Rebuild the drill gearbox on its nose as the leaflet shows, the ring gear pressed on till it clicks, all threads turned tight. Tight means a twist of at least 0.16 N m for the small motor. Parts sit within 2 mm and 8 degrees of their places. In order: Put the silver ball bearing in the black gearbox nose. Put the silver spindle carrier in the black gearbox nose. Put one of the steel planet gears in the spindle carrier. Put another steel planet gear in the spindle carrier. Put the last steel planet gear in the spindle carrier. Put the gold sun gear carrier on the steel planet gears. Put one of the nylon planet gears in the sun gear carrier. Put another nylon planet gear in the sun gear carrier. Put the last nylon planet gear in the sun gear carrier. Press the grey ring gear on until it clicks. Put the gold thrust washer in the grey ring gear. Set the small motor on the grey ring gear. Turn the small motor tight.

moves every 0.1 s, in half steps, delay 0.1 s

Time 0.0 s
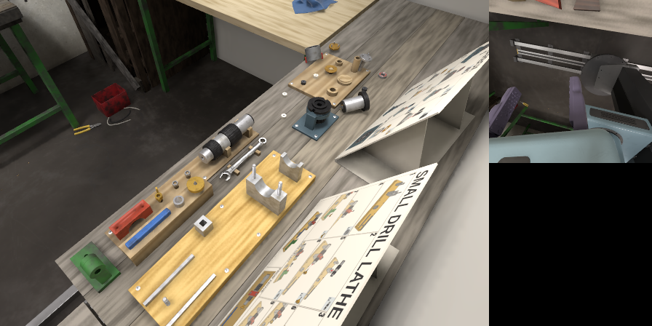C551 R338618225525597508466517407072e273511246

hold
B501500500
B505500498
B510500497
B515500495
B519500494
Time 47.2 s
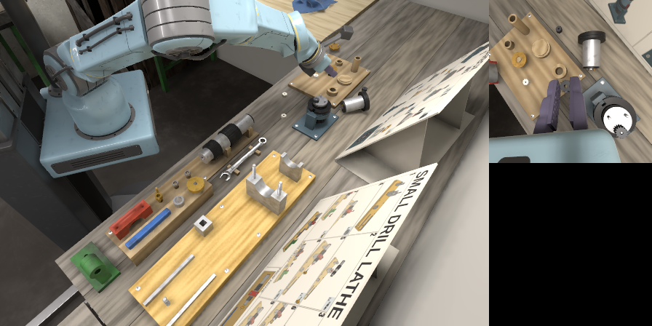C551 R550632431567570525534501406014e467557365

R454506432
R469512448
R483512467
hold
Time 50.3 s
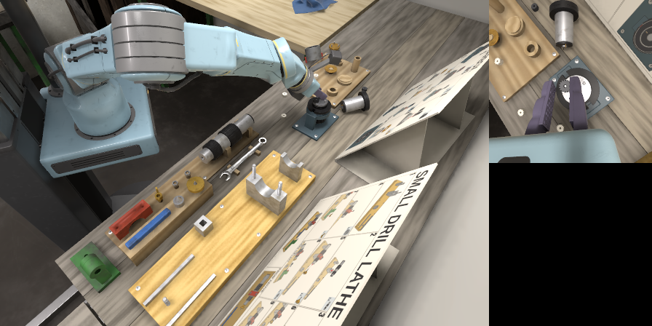C551 R545638420566570526536501407021e462562355

R502488499
R507478502
R519474516
R536482534501502502500
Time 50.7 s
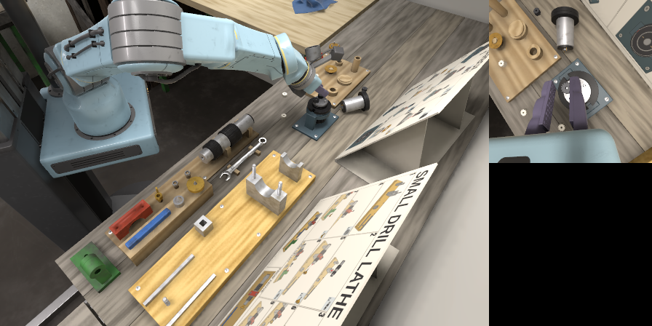C551 R547634421566570526536501407021e462558358

R553500550501506502500
R565516561501508502500e560528560
R570528564499510502500e566542565
R572534563499512502500e565546571
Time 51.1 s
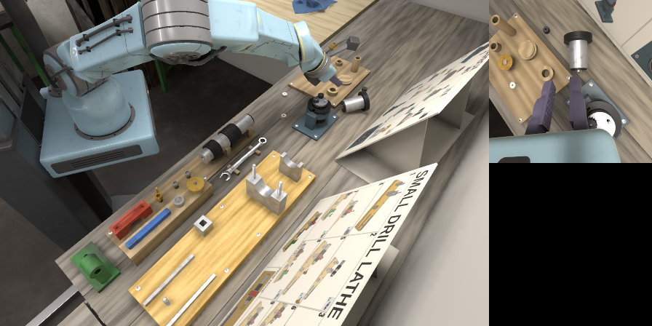C551 R560637433566571522530501405021e474562371

R569538562499512502500e560550575
R567544556499510502500e555556572
R563546555501508502500e548558570
R557544547500508500500e540558563
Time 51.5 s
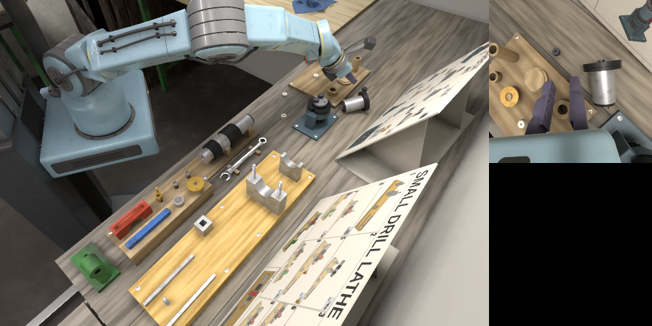C551 R575646446566573517523502403021e486574387

R545542533498506501500e530554550
R533534520
R517518508
hold
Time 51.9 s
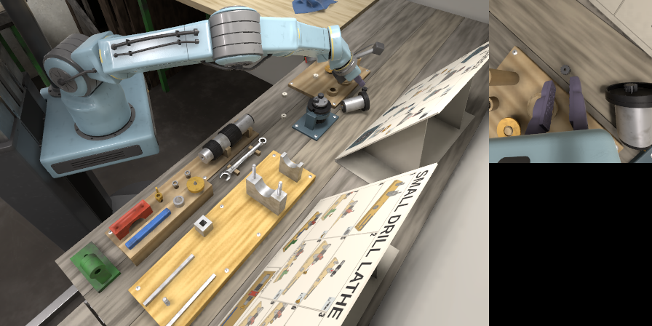C551 R582652451566573515521501402021e491583395

hold
hold
hold
R515514502
R529528507
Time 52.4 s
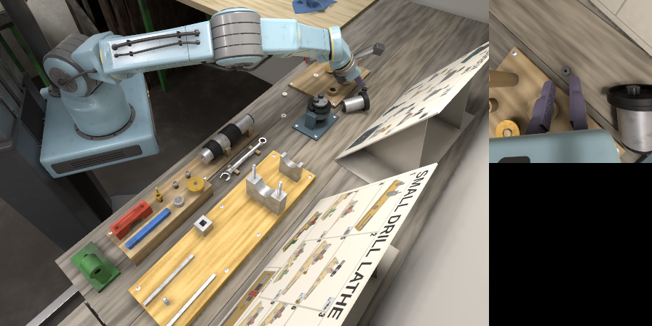C551 R583653451567573515521501402021e491584396

R529534508
R520524505
R511514501
hold
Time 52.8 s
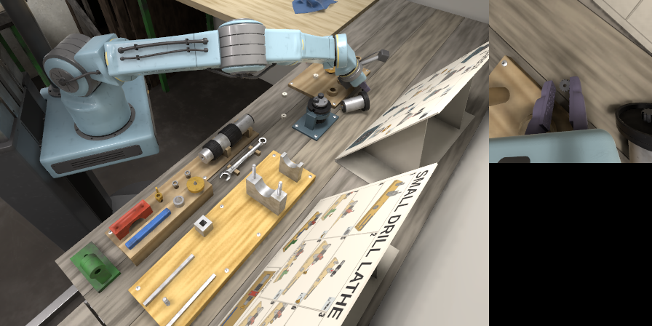C551 R588659452567573515521501402021e493590400

R500500500
hold
R500500500500500500491
hold
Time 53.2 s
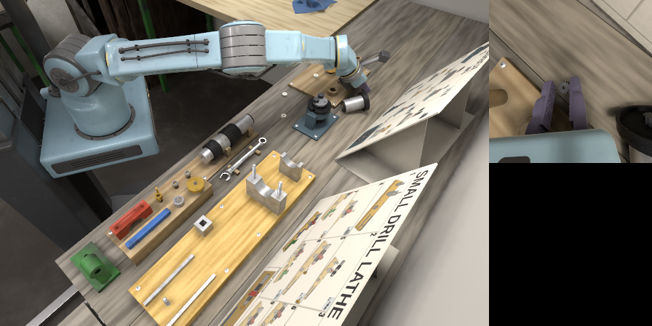C551 R588659452567573515521501402017e493591400

hold
R500500500500500500496
hold
hold
